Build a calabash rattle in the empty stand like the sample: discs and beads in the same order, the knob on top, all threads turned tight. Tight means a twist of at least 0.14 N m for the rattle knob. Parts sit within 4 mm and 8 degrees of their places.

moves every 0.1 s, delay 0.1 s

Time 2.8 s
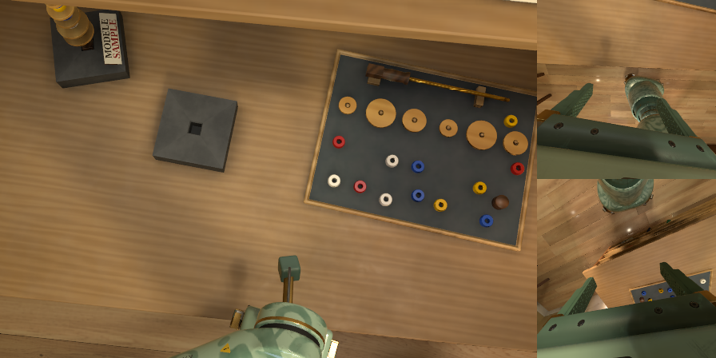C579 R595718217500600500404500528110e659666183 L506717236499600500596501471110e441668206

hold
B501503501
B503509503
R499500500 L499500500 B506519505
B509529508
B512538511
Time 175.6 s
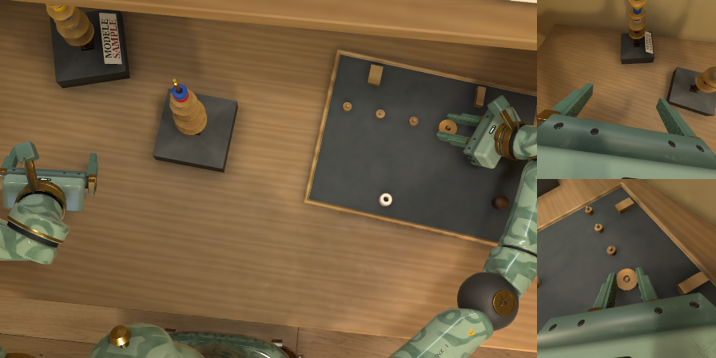C579 R588782332440571537553500585033e588738247 L414735305483573566597525497110e351694258

R500497499
R499486499500500500496
R496472499
R483461499
R468456498500499500500
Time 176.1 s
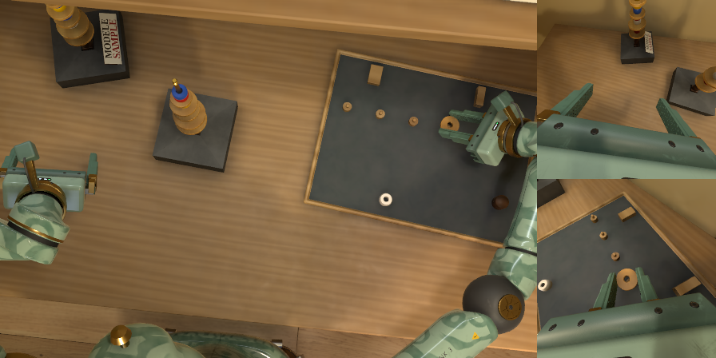C579 R587774332440571537553500585033e590736245 L414735306483573566597525497110e351694258

R452458497500497501500
R442462496500496501500
R438466496500495501500
R438466497500495501500
R438466497500494501500
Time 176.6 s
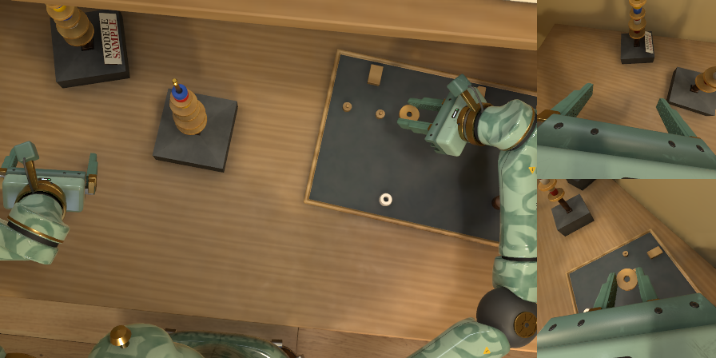C579 R559754331438571534548500588033e593731241 L414735305483573566597525497110e351694258

R438466497500494500500
R438466496500494500500
R438466496500494501500e483484522
R439466496500494501500
R439466496500494500500
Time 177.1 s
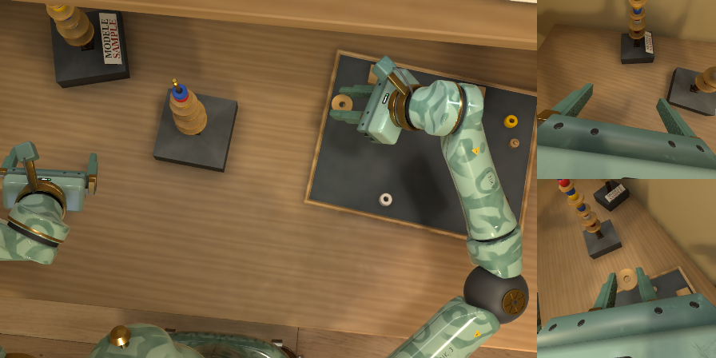C579 R527736329435571527538501592033e587725250 L414735305483573566597525497110e351694258

R438466497500495500500
R439466497500495501500
R439466497501496501500
R440466496501497500500
R443468496
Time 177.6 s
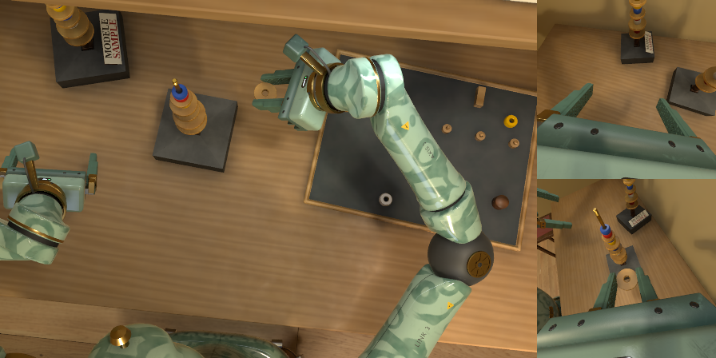C579 R494719328433571521530500595033e571715264 L414735306483573566597525497110e351694258

R449472497
R463480498
R477487499
R490493499
hold
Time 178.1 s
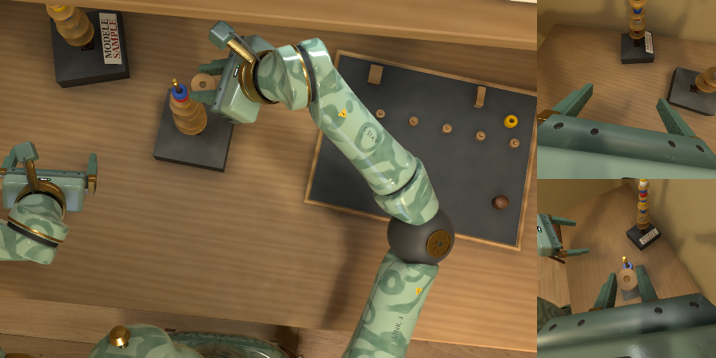C579 R474708327433571520529500596033e555705270 L414735305483573566597525497110e351694258

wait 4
R501500499
hold
hold
hold
R491499502
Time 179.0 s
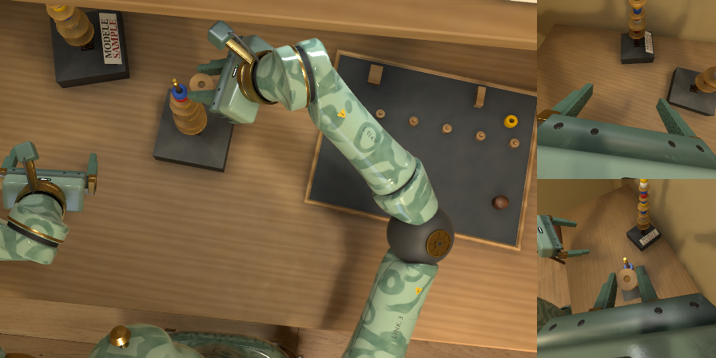C579 R474708327433571521529500596033e554705270 L414735305483573566597525497110e351694258

R483499505
R478501506
R478503506
R483505504
R489506503
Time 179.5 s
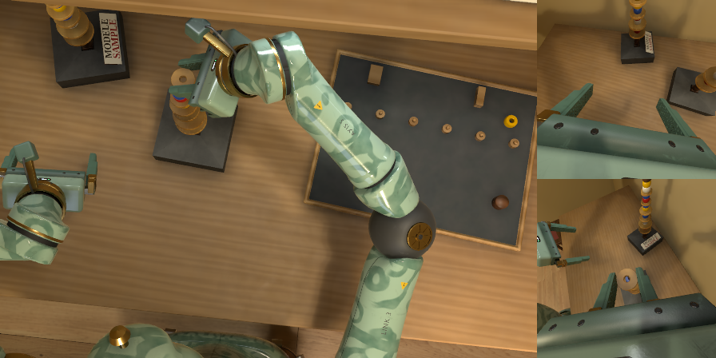C579 R465708329433571520529500596033e547704273 L414735305483573566597525497110e351694258

R495506501
R499506500
R501508499
R501511499
R500517499
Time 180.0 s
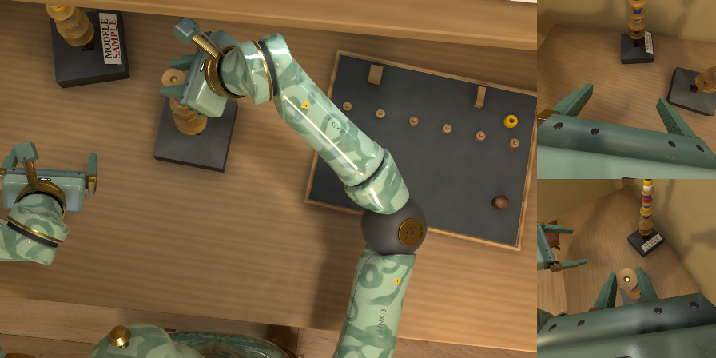C579 R463712330433571521529500596033e546706274 L414735305483573566597525497110e351694258

R500522499
R500520499
R500515500
R500508499
R500504499
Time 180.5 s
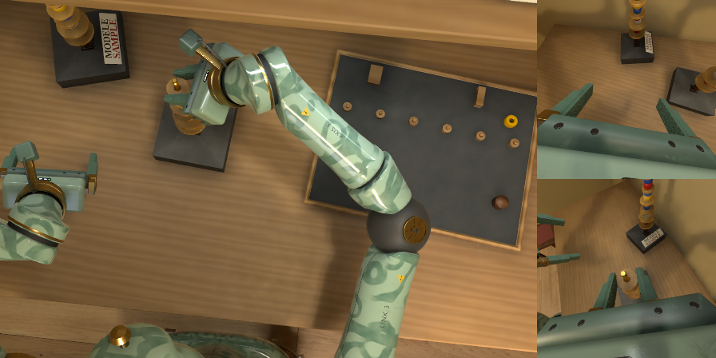C579 R463722330433571521529500596033e548713274 L414735306483573566597525497110e351694258

R500501499
hold
hold
R500500500500499500511
hold
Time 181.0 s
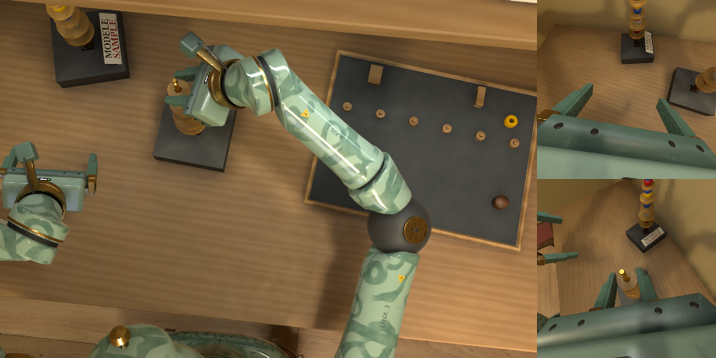C579 R463723330433571521529500596033e549713274 L414735305483573566597525497110e351694258

R500500499500500500500
R500499499
R507497497
R517494494
R532494489500500500490
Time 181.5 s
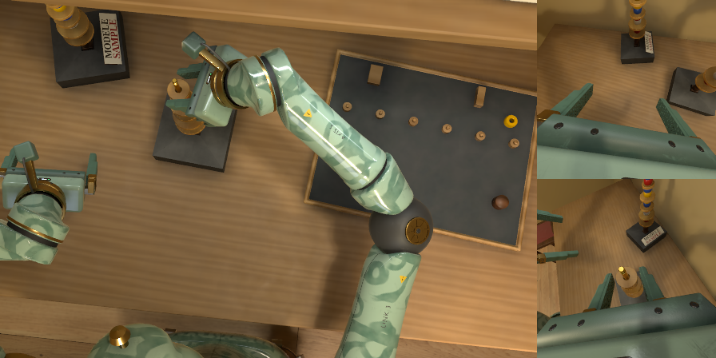C579 R464723330433571520529500596044e550713274 L414735306483573566597525497110e351694258

R547498484
R555509481500499500500
R556522479500498500500
R554531479499497500500
R554534479499497500500
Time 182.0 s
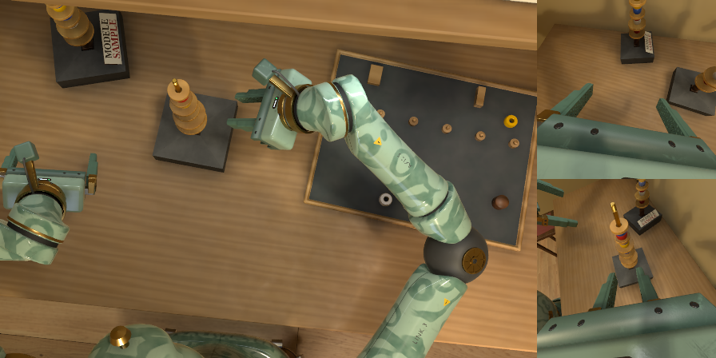C579 R490728321432571520528499596034e570718264 L414735305483573566597525497110e351694258

R554534478499496500500
R555534478499496500500
R554534478500496500500
R554534478500496500500
R554534478499496500500
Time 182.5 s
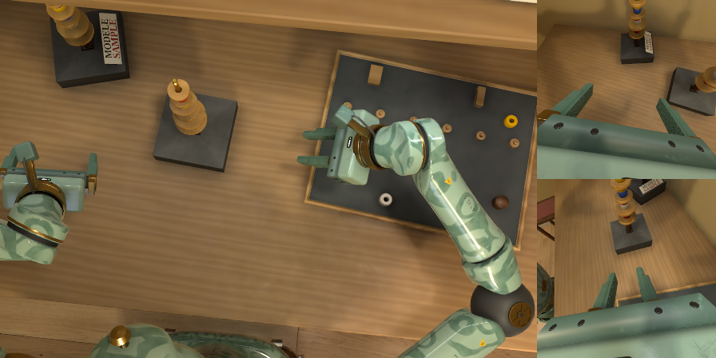C579 R518745310431570516522500598034e591730245 L414735305483573566597525497110e351694258

R555534479499497499500
R554534479500497499500
R554534479500497500500
R548536481
R539538485499499499500
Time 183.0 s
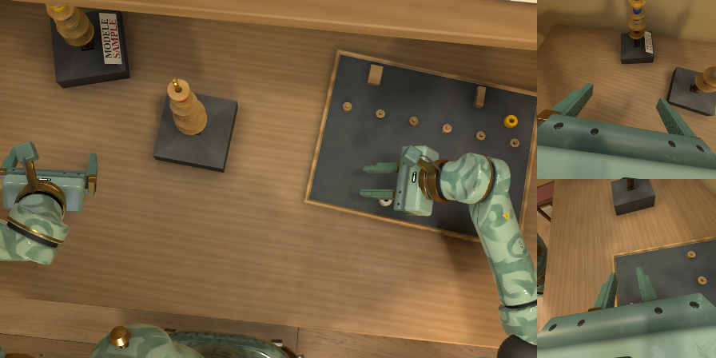C579 R547764299430570512517500599034e601733223 L414735305483573566597525497110e351694258

R526535490
R513527495
R503516498
R500506499500500500500
hold
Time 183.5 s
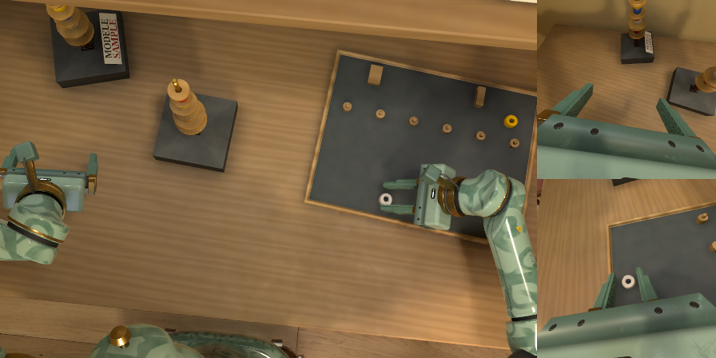C579 R556778296430571511516500599034e602735217 L414735305483573566597525497110e351694258

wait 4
R499499500
hold
hold
hold
R500504499
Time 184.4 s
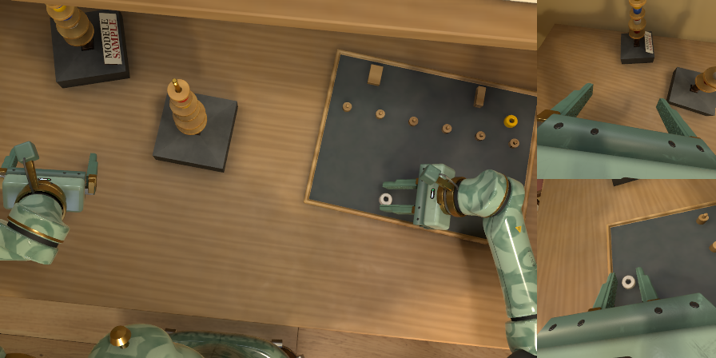C579 R556778296430571511516500599034e602735217 L414735305483573566597525497110e351694258

R500509499
R500511499
R500509499
R500506499
R500503500500500499484
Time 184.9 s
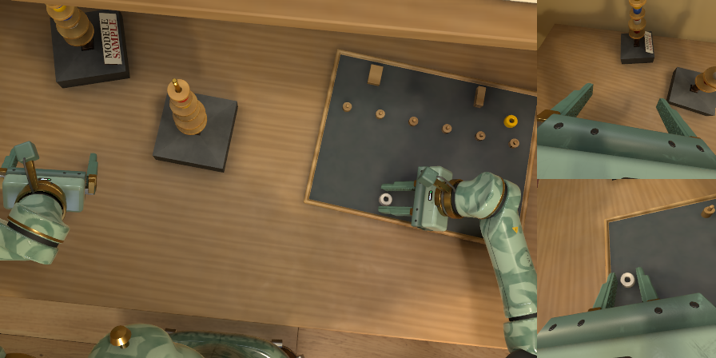C579 R556782295430570511516500599034e602736217 L414735305483573566597525497110e351694258

R500501500
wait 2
R500498499500500500493
R499487499500500500504
R497474500
R487460504
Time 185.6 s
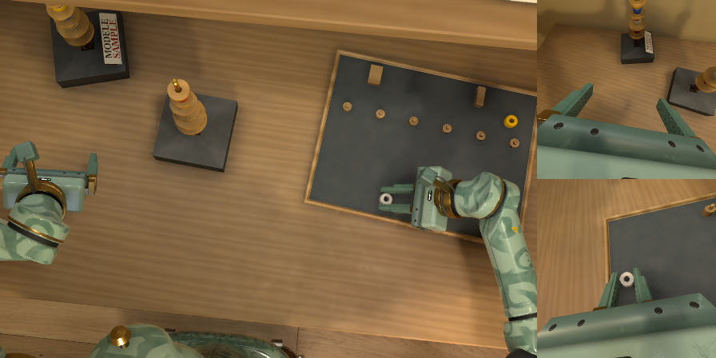C579 R556781295431571511516500599024e602736217 L414735306483573566597525497110e351694258

R475453509500501500500
R461454514500502500500
R453458518501502501500
R450460519501502501500e488494534
R450461519500503501500
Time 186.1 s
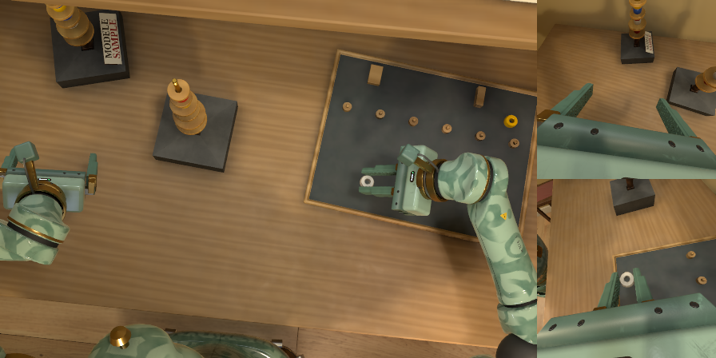C579 R541759301431571513518500598024e600734226 L414735305483573566597525497110e351694258

R450461518500504500500
R449461518501504500500
R449460519501503501500
R450460519501503501500
R450461519500503501500
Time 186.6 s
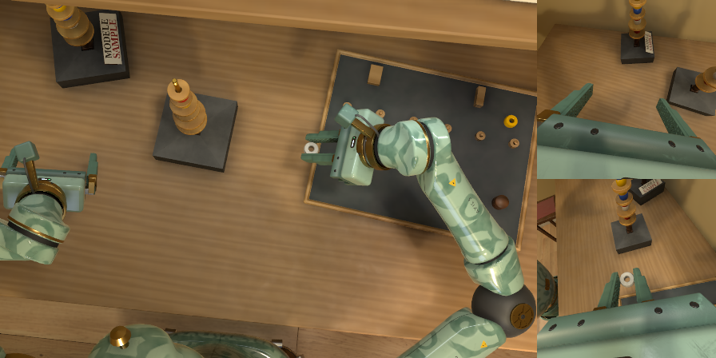C579 R514738311432571517524500597024e589728247 L414735305483573566597525497110e351694258

R450461518500503500500
R450461518501503500500
R450462519
R454464518
R460468515500501501500
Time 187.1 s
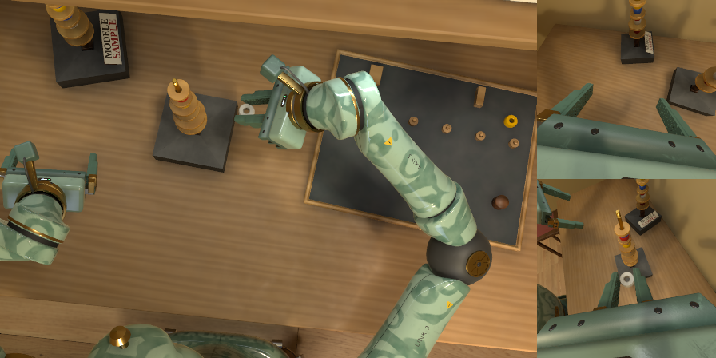C579 R487718322433571520528500596024e568714265 L414735305483573566597525497110e351694258

R471477511
R483486507
R493494504
hold
R500499499501500500500
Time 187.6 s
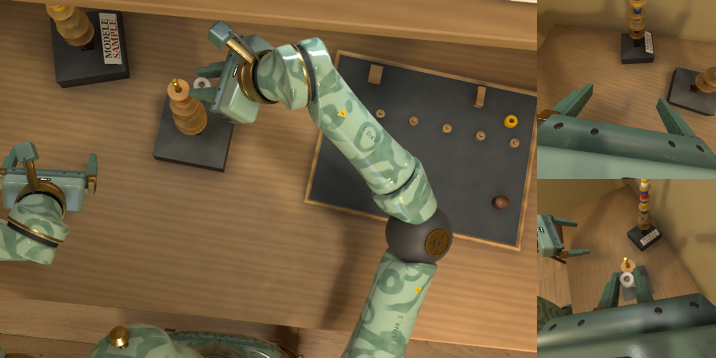C579 R474707327432571520529500596024e554706271 L414735305483573566597525497110e351694258

R501499499
hold
hold
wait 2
R501500499
hold
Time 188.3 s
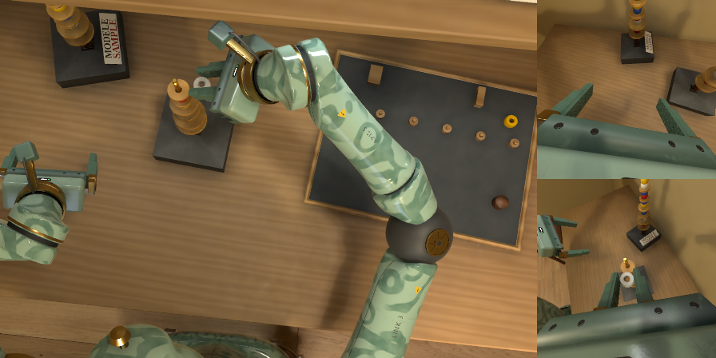C579 R474707327432571521529500596024e554706271 L414735305483573566597525497110e351694258

hold
hold
R491499502
R482499505
R477500506
R478500506
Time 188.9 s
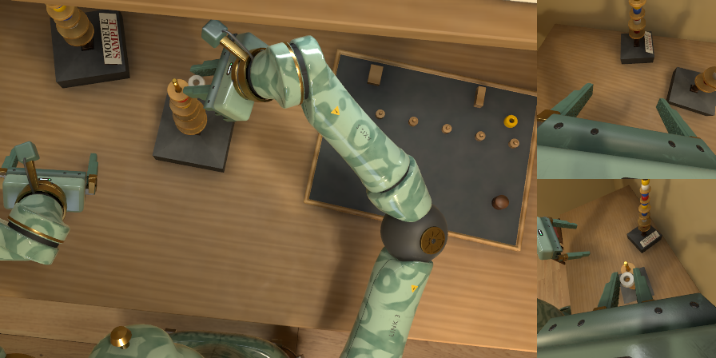C579 R470707328432571520529500596024e551705272 L414735305483573566597525497110e351694258

R483500504
R489501502
R495503501
R499505500
R500507499
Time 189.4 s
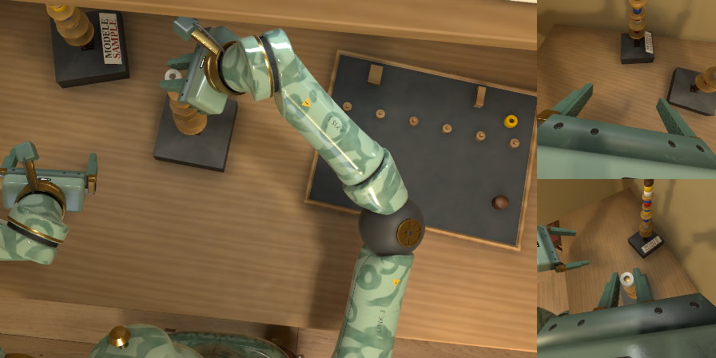C579 R463708330433571521529500596024e544704273 L414735305483573566597525497110e351694258

R500510499
R500515499
R501519500
R501518500
R500513499
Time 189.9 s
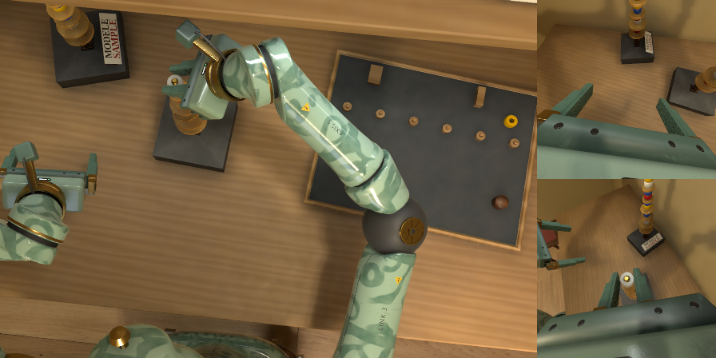C579 R463715330432571521529500596024e547709274 L414735305483573566597525497110e351694258

R499507499
R500503499
hold
hold
hold
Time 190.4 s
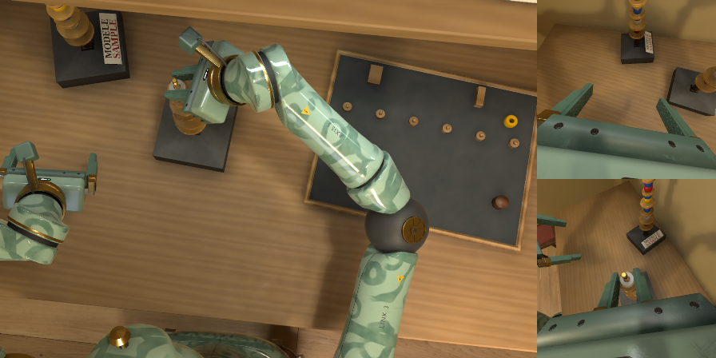C579 R463719330432571521529500596024e548712274 L414735305483573566597525497110e351694258

R500499499500500500512
hold
hold
hold
R507497497
R519494494
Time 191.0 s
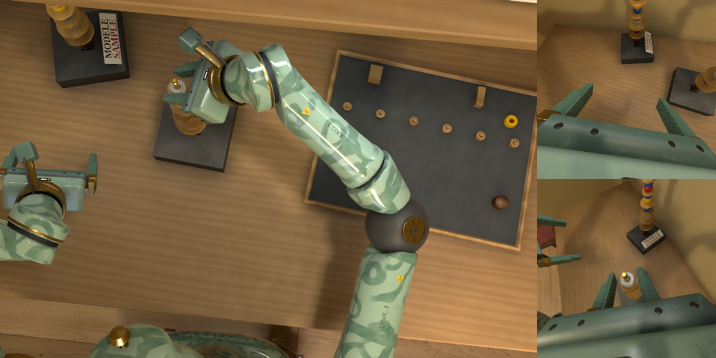C579 R463719330432571521529500596036e548712274 L414735305483573566597525497110e351694258

R537494491500501500500
R554498491500503500500
R564507495500505500500
R567517500499508500500
R567523503499511500500
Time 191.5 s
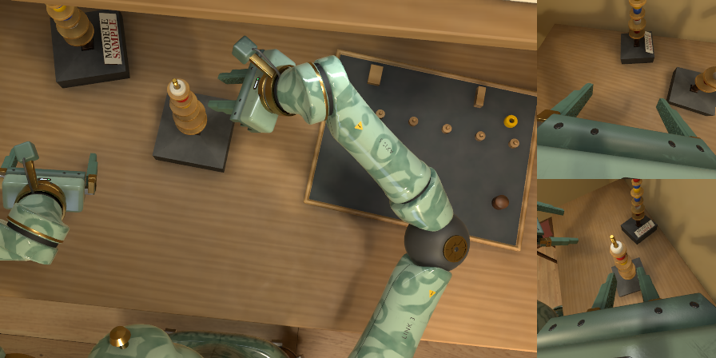C579 R484719327433571524533499594036e565714267 L414735305483573566597525497110e351694258

R567524504499513500500
R567524504500514500500
R567524504500516499500
R567524505500517499500
R566524505500518500500
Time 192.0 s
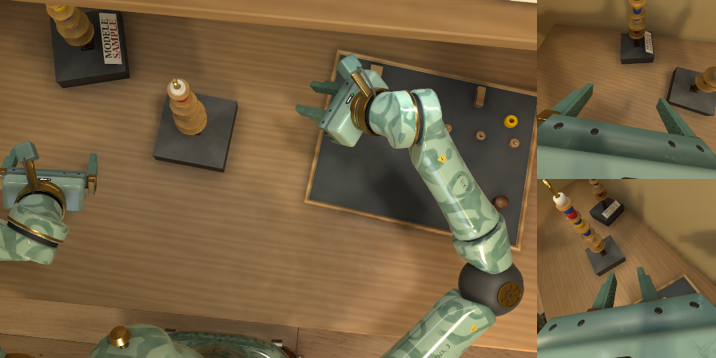C579 R520732329441570539555500584036e586723251 L414735305483573566597525497110e351694258

R566524505500519500500
R567524504500519500500
R567524504500519500500
R566524504500519499500
R566523505499518499500
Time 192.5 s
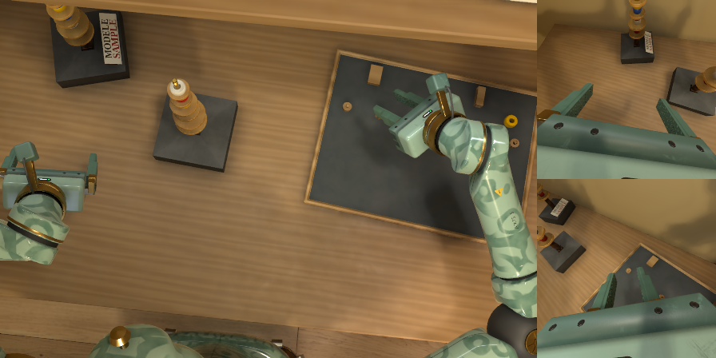C579 R555745332457570557580500560036e597729234 L414735305483573566597525497110e351694258

R567523505500517500500
R567524504500516500500
R567524504500514499500
R566524504500512499500
R566524504500511500500
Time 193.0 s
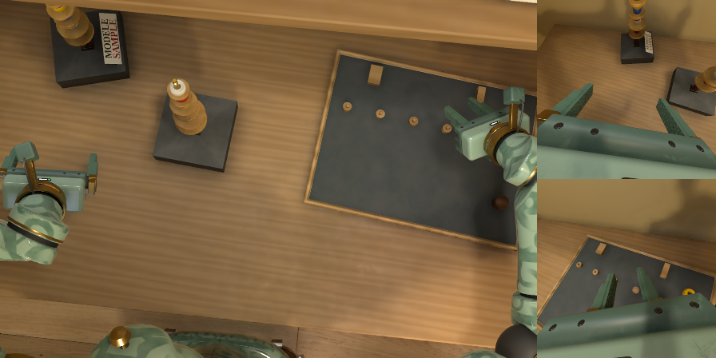C579 R591758334476571566594501534036e600732227 L414735305483573566597525497110e351694258

R561527504500508500500
R552532504500504499500
R536532503500502499500
R518526501
R505516501
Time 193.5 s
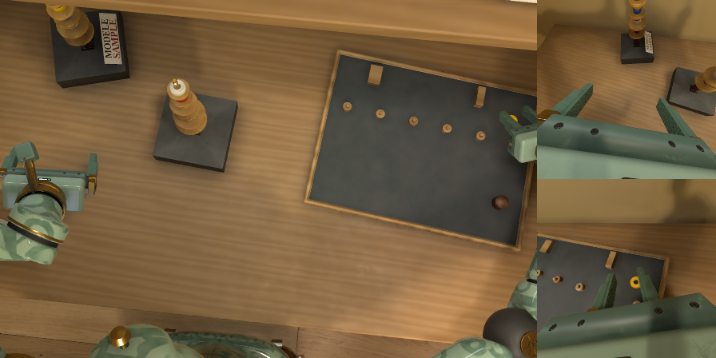C579 R620773336483571568597501523036e596736233 L414735306483573566597525497110e351694258

hold
R499501500
hold
hold
hold
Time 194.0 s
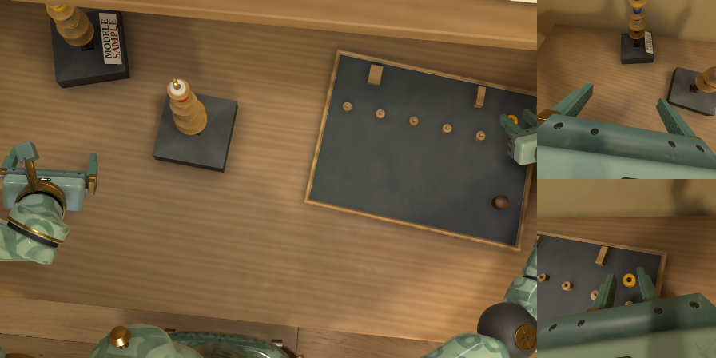C579 R621778336484571568597500522036e596738235 L414735305483573566597525497110e351694258

hold
R499498500
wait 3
R500503500501500500500
R501506501
R501508501
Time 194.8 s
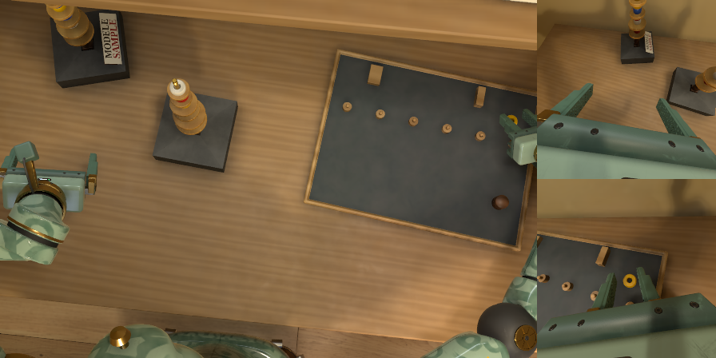C579 R621779336484571569597500523036e596738234 L414735305483573566597525497110e351694258

R500508500
R500507499
R500504500
R500502500
R500501499500500500482
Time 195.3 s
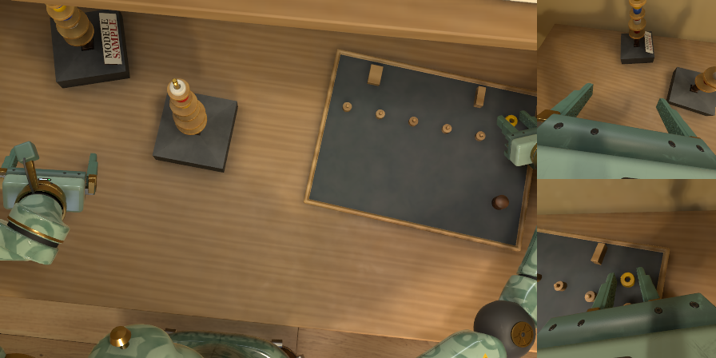C579 R621782337484571569597500523036e595740235 L414735305483573566597525497110e351694258

R500500499
hold
hold
R500497499500500500493
R499486499500500500504
R496472499
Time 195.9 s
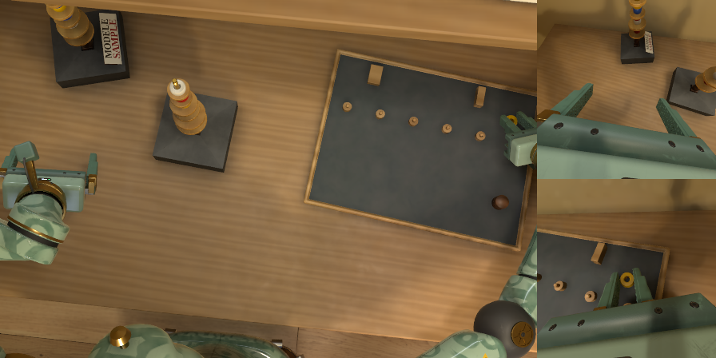C579 R621782337484571569597500522024e595740235 L414735306483573566597525497110e351694258

R482462499500498500500
R466459498500496500500
R450463496500493500500
R440469495500490500500
R435472495500487501500
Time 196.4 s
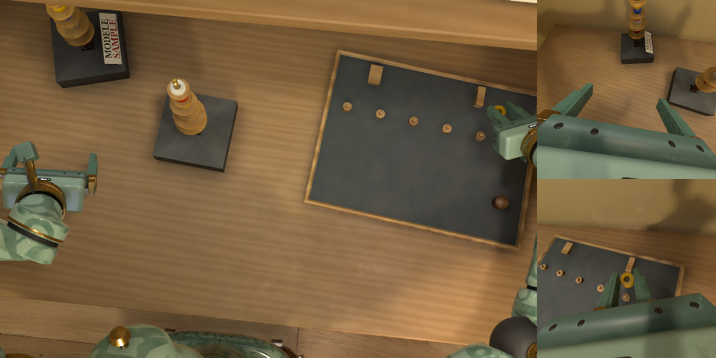C579 R605763336480571568596499529024e599734229 L414735305483573566597525497110e351694258

R434472495500485501500e501491500
R433472495500483501500
R433472495500482501500
R433472496500481501500
R433472495500480500500
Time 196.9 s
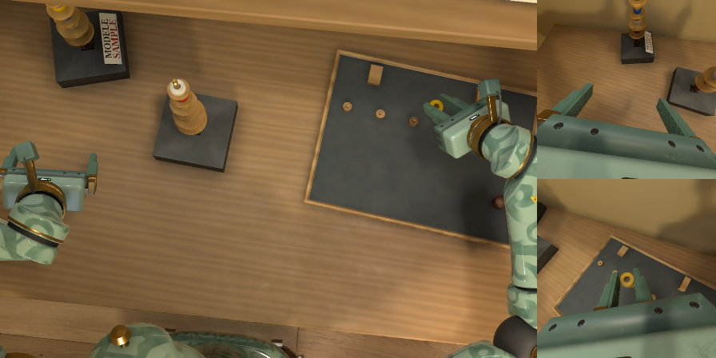C579 R571749333462571559584500555024e599730230 L414735305483573566597525497110e351694258

R434472495500480500500
R435471495500480500500
R435471495500480501500
R435472495500481501500
R435472494500482501500
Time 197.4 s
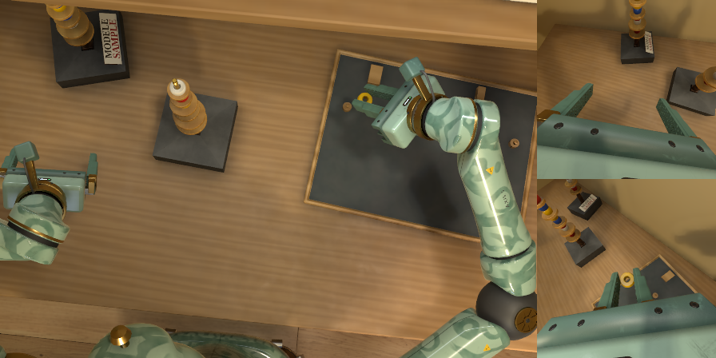C579 R536734331443571542559500581024e591725244 L414735305483573566597525497110e351694258

R435472494500483500500
R435472495501485500500
R436472495501487500500
R436471495500490501500
R437472495500492501500
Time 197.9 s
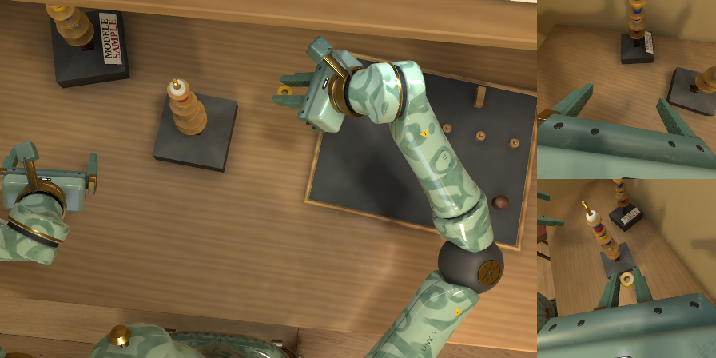C579 R498718329433571523533500594024e571715264 L414735305483573566597525497110e351694258

R440474495
R447477496
R461482497
R476488498
R490495499
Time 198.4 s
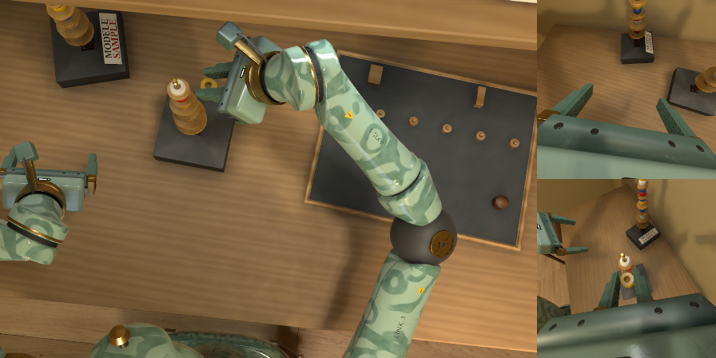C579 R475708327432571521529500596024e556707270 L414735305483573566597525497110e351694258

R498498499
R500499499
hold
R499499500
R492500502
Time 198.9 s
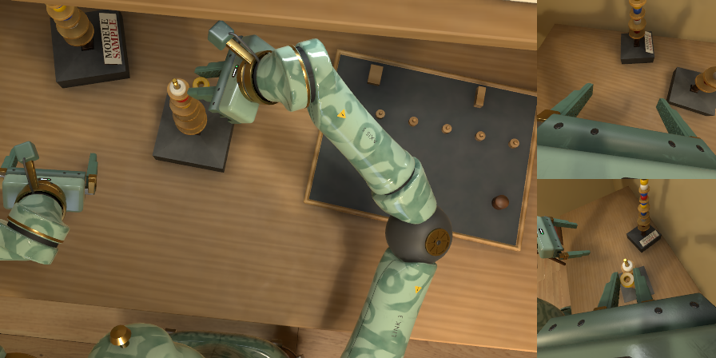C579 R473707327432570521529500596024e554706271 L414735305483573566597525497110e351694258

R484500504
R478500506
R478500506
R484500504
R490501502
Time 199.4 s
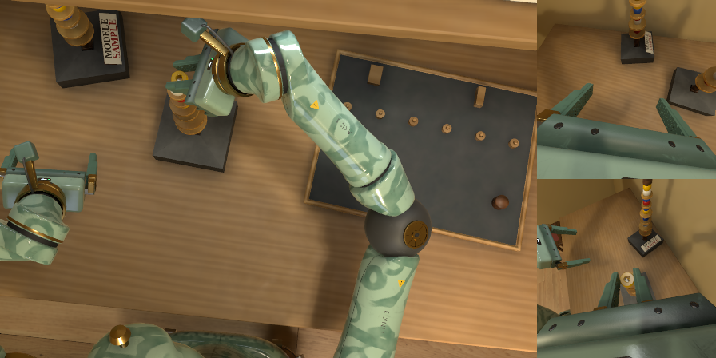C579 R464708330432571521529500596024e547705273 L414735305483573566597525497110e351694258

R496503501
R499505500
R500506500
R500507499
R500510499
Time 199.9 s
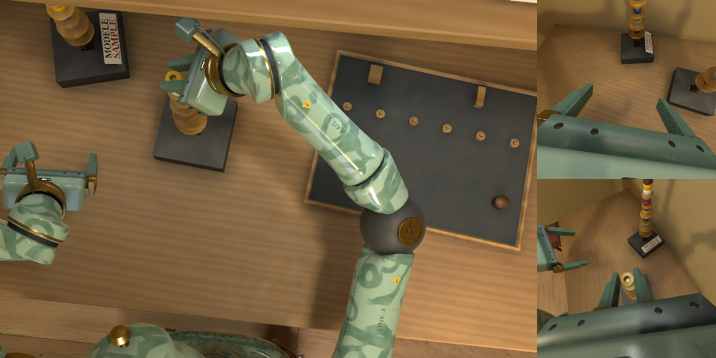C579 R462710330432570521529500596024e545706274 L414735305483573566597525497110e351694258

R500512499
R501512500
R500509499
R500505499
R500502499
